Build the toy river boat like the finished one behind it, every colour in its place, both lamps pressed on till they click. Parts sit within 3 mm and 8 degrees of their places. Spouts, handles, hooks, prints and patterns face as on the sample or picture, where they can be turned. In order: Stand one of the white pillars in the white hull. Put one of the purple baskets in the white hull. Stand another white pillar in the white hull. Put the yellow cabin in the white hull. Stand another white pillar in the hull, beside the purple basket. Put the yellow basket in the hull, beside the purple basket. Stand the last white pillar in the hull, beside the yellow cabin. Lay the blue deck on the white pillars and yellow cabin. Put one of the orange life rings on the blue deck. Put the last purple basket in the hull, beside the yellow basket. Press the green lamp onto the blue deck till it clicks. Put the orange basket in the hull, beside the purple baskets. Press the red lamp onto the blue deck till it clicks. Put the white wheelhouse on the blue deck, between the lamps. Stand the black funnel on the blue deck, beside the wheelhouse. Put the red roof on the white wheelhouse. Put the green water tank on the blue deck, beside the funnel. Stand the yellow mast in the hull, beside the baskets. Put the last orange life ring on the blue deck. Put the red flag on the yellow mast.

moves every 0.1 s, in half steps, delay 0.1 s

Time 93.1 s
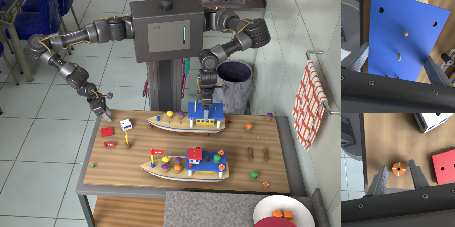C544 R419825580539592506515500401037e345734606 L539800564501600499494500400103e590705587

R500504502500500500463 L500506502
L500510500
L500516500
L500516500
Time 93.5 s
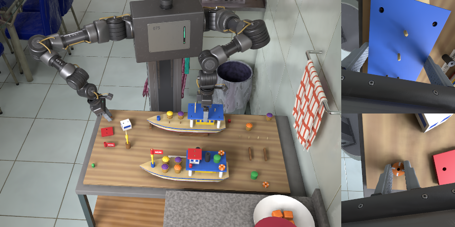C544 R419825580539592506515500401023e345735605 L539802564501600500494500400103e589707587

L500514500
L500510500
L500508500
hold
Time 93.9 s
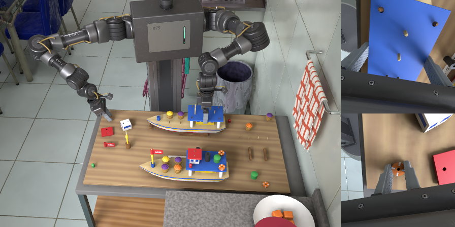C544 R419825580539592506515500401023e345735605 L539804564501600499494499400103e589708586

hold
L500502500500500500510
hold
hold
L500500500
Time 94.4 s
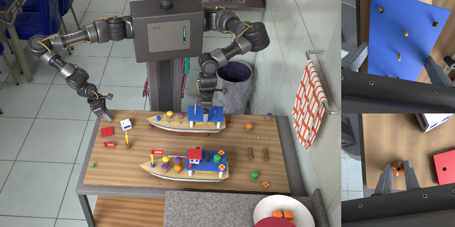C544 R419825580539592506515500401023e345735605 L539805564500600499494499400110e590709586

R502496500 L500496500
R510480499 L500476502
R526460498 L506456502502496500500
R556446498500498500500 L535446507504486498500
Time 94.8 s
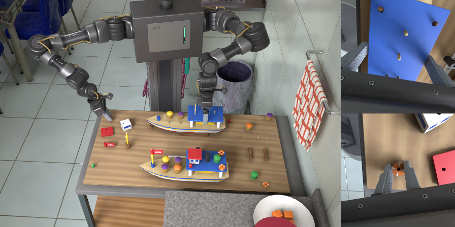C544 R420823580539592506515500401023e345733605 L539802564500600500494500400110e590706587

R582442496500496500500 L569454513508474493500e540464531
R602442494500496500500 L598470517509466491500e555474536
R610444494500496500500 L612488520511462489500e553476538
R612450494500496500500 L616502521511462489500e551480538
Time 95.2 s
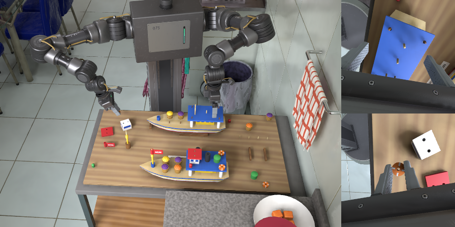C544 R434813579538592506517500401023e352728594 L550794566504600504509503401110e597701592

R612454496500496498500 L616506521511464489460e549490534
R614456496500496498500 L614512522509464487460e550504530
R616458495500496498500 L614516522509464485460e548514527
R616460493500496500500 L614520522509464485460e544516525
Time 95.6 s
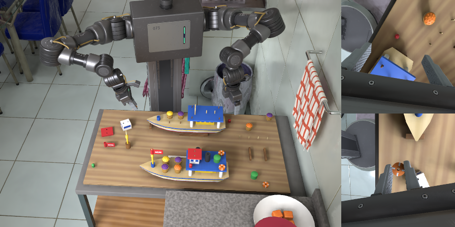C544 R456804578538592507520500402023e371719576 L573795570509599513535509407093e608699599

R616462493500496500500 L614522522509464485470e542518525
R614464496498496498500 L612526522507464483500e538518523
R616464495498496498500 L612530522507464483500
R616466495 L608534520505466482500
